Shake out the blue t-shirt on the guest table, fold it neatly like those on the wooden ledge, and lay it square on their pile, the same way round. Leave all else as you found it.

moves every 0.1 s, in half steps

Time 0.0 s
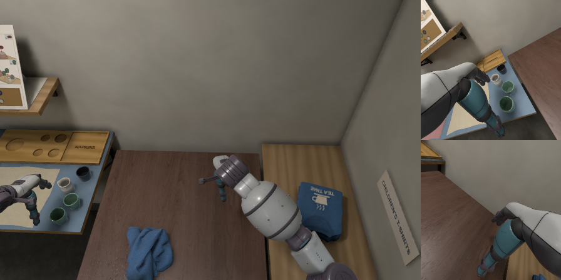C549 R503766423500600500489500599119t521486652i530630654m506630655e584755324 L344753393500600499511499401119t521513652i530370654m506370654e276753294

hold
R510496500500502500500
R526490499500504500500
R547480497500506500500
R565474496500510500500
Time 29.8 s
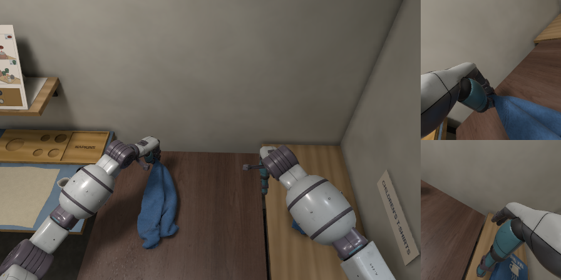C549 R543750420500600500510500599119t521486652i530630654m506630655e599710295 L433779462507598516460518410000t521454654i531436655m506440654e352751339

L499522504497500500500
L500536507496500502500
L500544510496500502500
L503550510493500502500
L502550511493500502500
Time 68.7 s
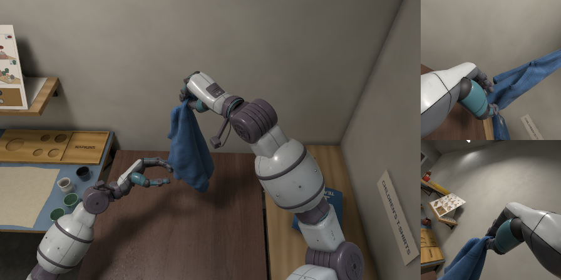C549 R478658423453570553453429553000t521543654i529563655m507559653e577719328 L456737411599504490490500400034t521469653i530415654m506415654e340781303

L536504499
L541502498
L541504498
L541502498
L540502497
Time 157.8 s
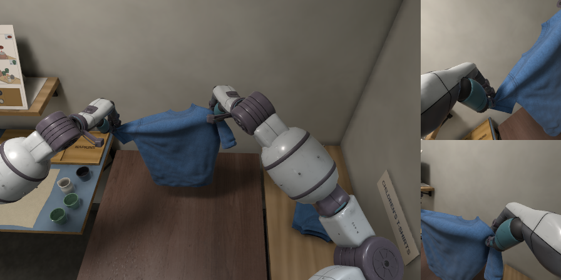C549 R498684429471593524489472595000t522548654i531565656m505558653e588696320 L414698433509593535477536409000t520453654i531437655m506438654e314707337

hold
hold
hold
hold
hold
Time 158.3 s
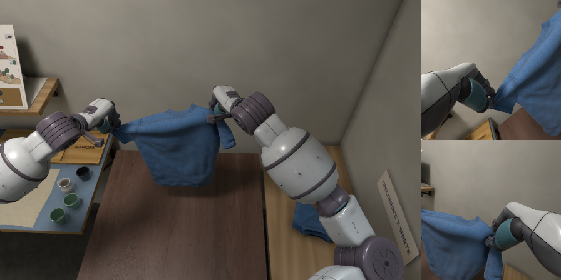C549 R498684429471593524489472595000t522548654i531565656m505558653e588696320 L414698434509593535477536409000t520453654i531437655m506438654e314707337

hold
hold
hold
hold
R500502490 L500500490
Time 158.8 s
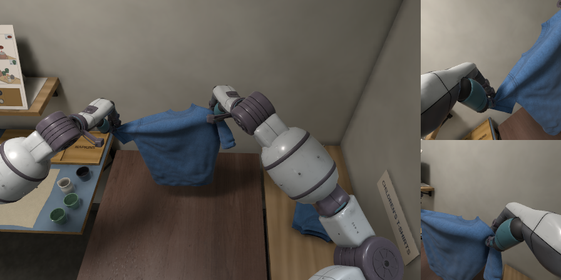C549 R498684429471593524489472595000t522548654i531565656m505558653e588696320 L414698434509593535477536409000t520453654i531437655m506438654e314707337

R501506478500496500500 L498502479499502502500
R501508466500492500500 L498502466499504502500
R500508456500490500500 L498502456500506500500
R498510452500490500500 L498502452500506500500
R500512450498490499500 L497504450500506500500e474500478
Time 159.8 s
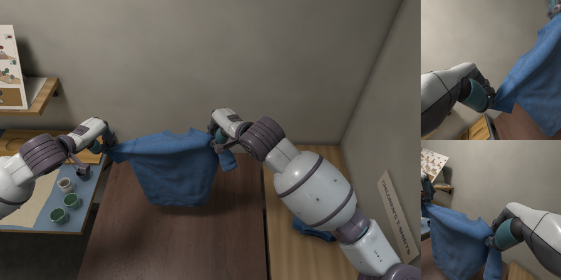C549 R497689408468593519475472593000t522548654i531565656m505558653e597695303 L413699412512593534469536412000t520453654i531437655m506438654e304709329

R500510453497490500500 L497504453499506502500
R500512453499490502500 L498502452497508500500
R500514453499490502500 L498502452e478496479
R501512451498488499500 L497502453500506500500e477496478
R500510453498488499500e516480455 L497504453499506502500e478498479
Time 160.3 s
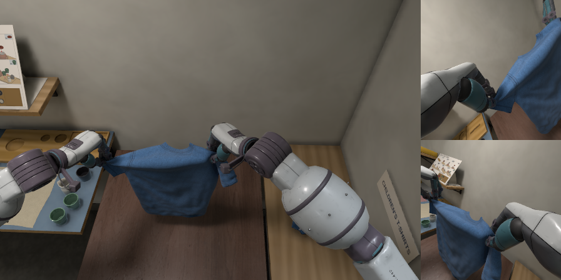C549 R497692395467593516467473590000t522548654i531565656m505558653e602692291 L413700400513593533465536414000t520453653i531437655m506438654e298709323

R502510454499490502500 L497504453497508500500e481500479
R500510453499490502500 L498502452e483498480
R501514451498490499500 L498504452500506500500e479500477
R500512453498490499500 L498504452500506500500
R500510453499488502500 L497504453497508500500
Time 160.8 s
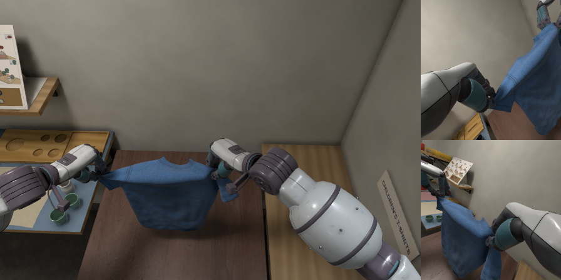C549 R496695383466593512459474587000t522548654i531565656m505558653e606687279 L412701387515593532460536416000t520453653i531437655m506438654e293709318

R500510453499488502500 L496502452497506500500
R502512454498490499500 L497502453499506502500
R500512456498490499500 L497504453499506502500
R500510463499492502500 L498504462
R500508473499494502500 L499502472498504499500
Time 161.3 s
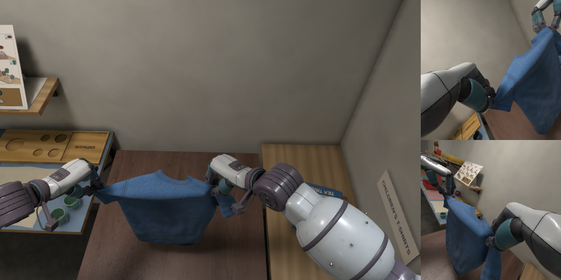C549 R496698371465593509452474583000t522548654i531565656m505558653e608682267 L411701375516594531455535417000t520453653i531437655m506438654e289709312

R501504486
R501502496498498499500
hold
hold
hold
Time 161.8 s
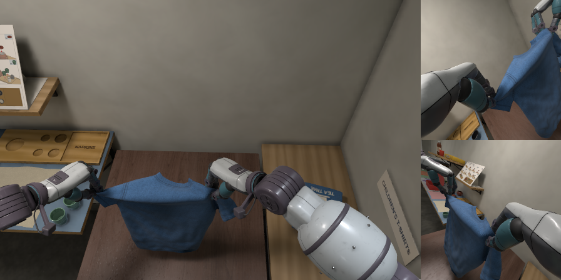C549 R496699369465593508450474583000t522548654i531565656m505558653e608681265 L411701374517594530455534418000t520453653i531437655m506438654e288709311

hold
R500500500
R501504506 L499504504
hold
R501504506 L499504504
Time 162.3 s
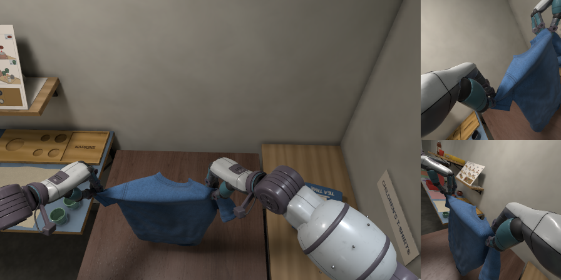C549 R496699370465593508450474583000t522548654i531565656m505558653e608681266 L411702374517594530455534418000t520453653i531437655m506438654e288710311

hold
hold
hold
hold
hold
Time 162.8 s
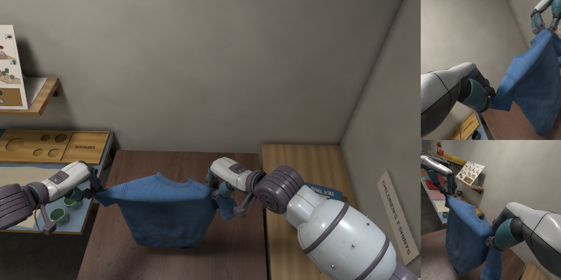C549 R496699370465593508450474583000t522548654i531565656m505558653e608681266 L411702374517594530455534418000t520453653i531437655m506438654e288710311

hold
hold
hold
hold
hold
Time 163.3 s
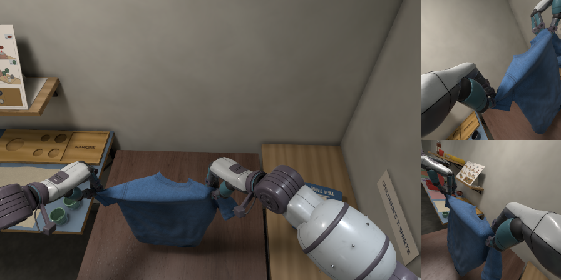C549 R496699370465593508450474583000t522548654i531565656m505558653e608681266 L411702374517594530455534418000t520453653i531437655m506438654e288710311

hold
hold
hold
hold
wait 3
R500506500 L500514500499500502500
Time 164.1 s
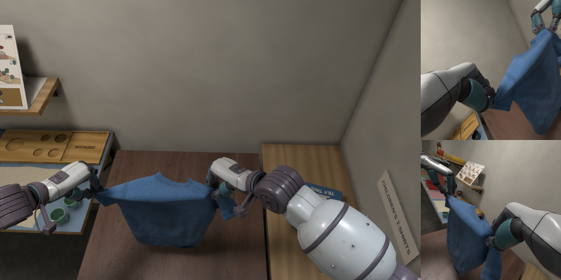C549 R496699370465593508450474583000t522548654i531565656m505558653e608681266 L411702374517594530455534418000t520453653i531437655m506438654e288710311

R500516500 L500528500
R500526500498502499500 L502546501496500502500
R500532500497504498500 L500556503495500504500e494520488
R500536500497504498500 L502562504495500504500e497520488
R500538503497504498500 L502560501495500504500
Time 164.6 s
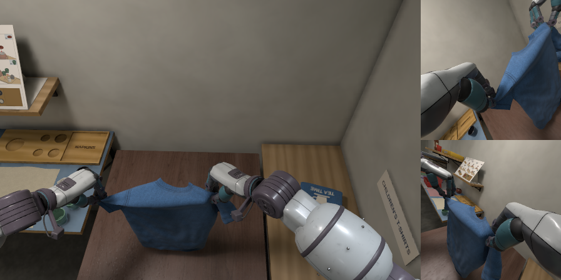C549 R496706370466594507452476584000t522548654i531565656m505558653e608681265 L411714375515595527454531417000t520453653i531437655m506438654e288714309

R500538503 L502558501495500504500
R500540503496502499500 L503556502495500504500
R500538503497504498500 L502552504495500504500
R499540504497504498500 L502550507493500502500
R501540513497504498500 L502546514493498502500
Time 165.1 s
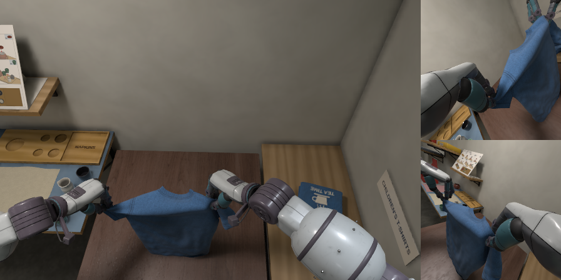C549 R496716371468595505454480586000t522548654i531565656m505558653e608681266 L412728375512597522453525415000t520453653i531437655m506438654e289721307

R501540523494504498500 L503544520493498502500
R499540534494504498500 L503542527492498504500
R501542543495502496500 L503542537492496504500
R502542548495502496500 L504538542492496504500e518506523
R502542551495504496500 L501538546492498504500
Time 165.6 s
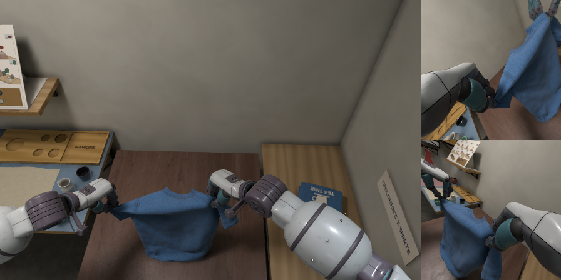C549 R496727380470595501456485589000t522548654i531565656m505558653e606688276 L413739382509598515455517413000t520453653i531437655m506438654e293725311

R502540554495504496500 L500534547494498505500
R501540556495504496500 L503536547494498505500
R501540556495504496500 L503536547492496504500
R501542553495504496500e483528547 L501534546493496502500
R502540548495504496500 L501534543493498502500
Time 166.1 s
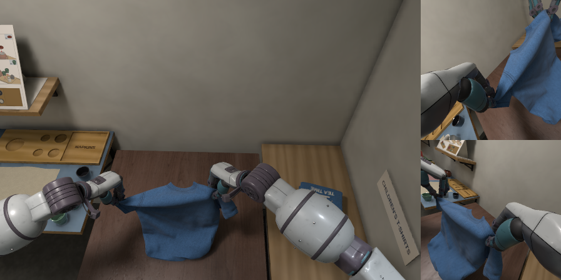C549 R497738393472596497459491591000t522548654i531565656m505558653e602698289 L413748394505600508456510411000t520453653i531437655m506438654e299727317

R501536546495504496500 L502534538495498504500
R501538543495504496500 L503534537495496504500
R501538546495504496500 L503532540495496504500
R501538546494504498500 L503532540495498504500
R501538546494506498500 L502530541495498504500
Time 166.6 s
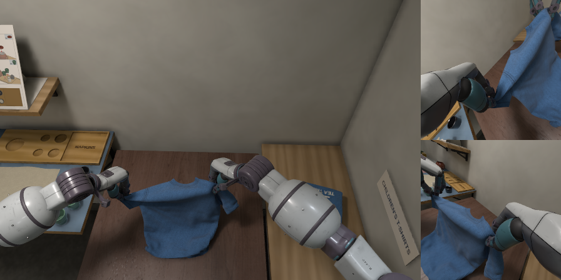C549 R498748405474596493462497592000t522548654i531565656m505558653e598705299 L414757404501600503458503409000t520453653i531437655m506438654e305730322

R501538546495506496500 L502530538493498502500e520502520
R500538547495504496500 L502530538493496502500e520500520
R500538547495504496500 L503530540496496502500
R501538546494504495500 L502528541496498502500
R503538547495504496500 L503530540495498504500
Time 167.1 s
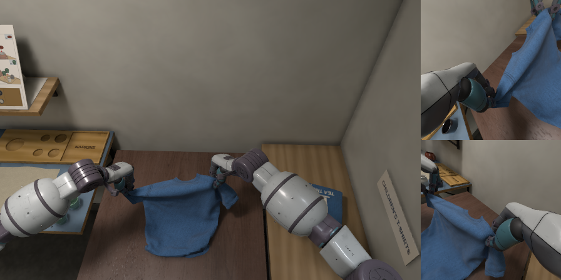C549 R498758417476596488465503594000t522548654i531565656m505558653e591712309 L414765414499600497460497408000t520453653i531437655m506438654e311731327

R502536548495504496500 L503530540495496504500
R503536547494506498500e473516537 L503530540493496502500
R500536547494506498500e473512537 L502530538493498502500
R500536547492506497500e469514539 L502528538493498502500
R501538546491506496500 L502530538492498504500
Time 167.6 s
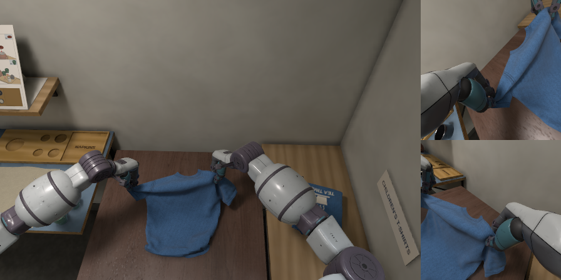C549 R499767429477596482469510595000t522548654i531565656m505558653e584717319 L415773424497599490463490408000t520453653i531437655m506438654e319732333

R501538546491506496500 L503530540492496504500
R502538548491506496500 L503530540490496503500
R502538548491506496500 L503528540490498503500
R500538547491506496500 L502528538489498504500
R501538546491506496500 L503530537491498506500
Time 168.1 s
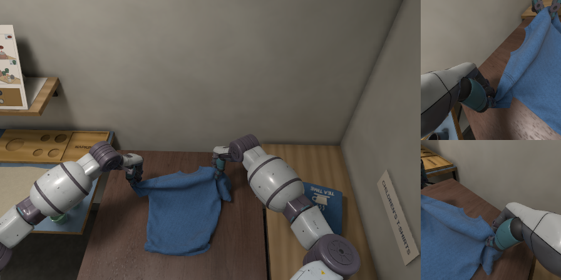C549 R499777440479594474475520595000t522548654i531565656m505558653e574722330 L416780434494598481465480408000t520453653i531437655m506438654e329732339

R500538547491506496500 L503528537491496506500e543490526
R502538548489508494500 L502530538489496504500e544490525
R501536546491506496500 L503526537490498503500e545490526
R502530538492506497500 L502524531493498502500
R500522527495504496500 L502516521496498502500
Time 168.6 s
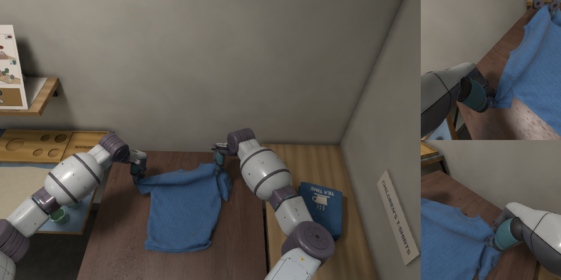C549 R500787452480592466480530593000t522548654i531565656m505558653e561724341 L416787443491595472468470410000t520453653i531437655m506438654e341730345

R499510514 L500508510
hold
R501498498500500500500
R501498498500500500500
hold
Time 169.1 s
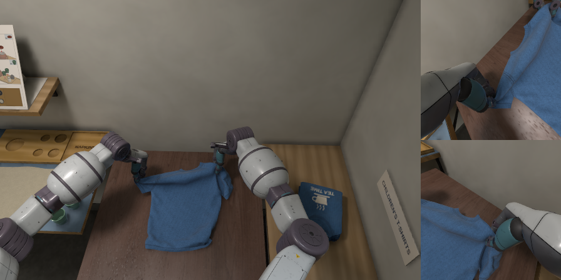C549 R500788453480592465481531593000t522548654i531565656m505558653e559725342 L416788444490595471469469410000t520453653i531437655m506438654e343730346

hold
R499502502 L502502501
hold
L502500501
hold
hold
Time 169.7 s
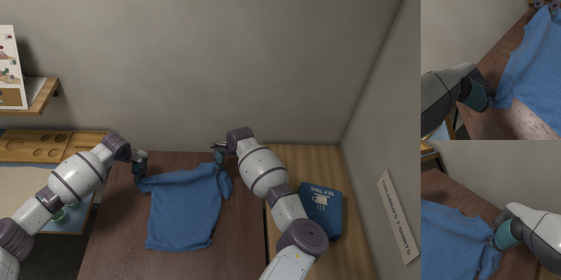C549 R500788454480592466481531593000t522548654i531565656m505558653e559725343 L417788444490595471469470410000t520453653i531437655m506438654e343730346

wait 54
R501498506503500500500 L501500506
R501496513506500499500 L499498512503500500500
R500496520509500502500 L500494517507500498500
R501494523512500501500 L498494523510500497500
R502494524513500499500 L499494524510500497500
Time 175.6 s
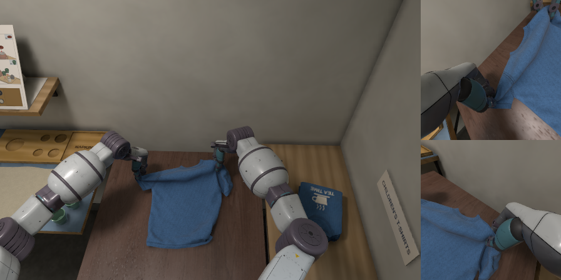C549 R500788457480594471481526595000t522548654i531565656m505558653e558725343 L417788448492596475468473409000t520453653i531437655m506438654e343730347

R501492526514500501500 L501494526510500497500
R501492526514500501500 L501494526511500498500
R501494526514500501500 L501494526512500497500
R501494526514500501500 L499494524511500496500
R501494526513500499500e499498502 L497494525511500496500
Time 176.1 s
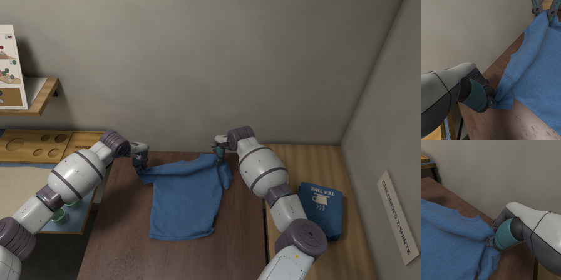C549 R501786465480596482481514597000t522548654i531565656m505558653e558726343 L417786455495598483468483407000t520453653i531437655m506438654e344730347

R501492526513500499500e499498502 L498494526510500497500
R501492526513500499500e499498502 L499494524510500497500
R503496520512500501500 L502494521510500497500
R502496514509500502500 L502496514
L500498507504500501500
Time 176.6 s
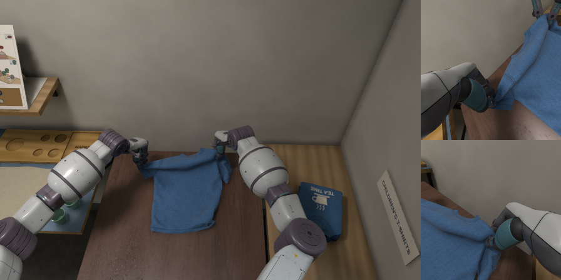C549 R501785471480598492481504598000t522548654i531565656m505558653e558726343 L417785461497600491467490406000t520453653i531437655m506438654e345730347

R500500503 L500500503503500500500
hold
hold
hold
R500500500
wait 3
R500498497 L498498499
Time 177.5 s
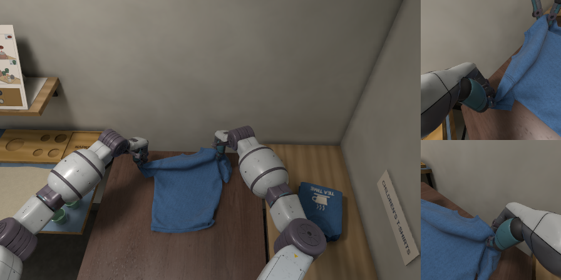C549 R501785471480598492481504598000t522548654i531565656m505558653e557726343 L418785461497600492467491406000t520453653i531437655m506438654e345730347

R500490490500498500500 L499492492
R500480480 L499484482503500500500
R499466467502496501500 L498474469504502498500e462496484
R498458456502494501500 L498468459504502498500
R500452453500494503500 L498462456504502498500
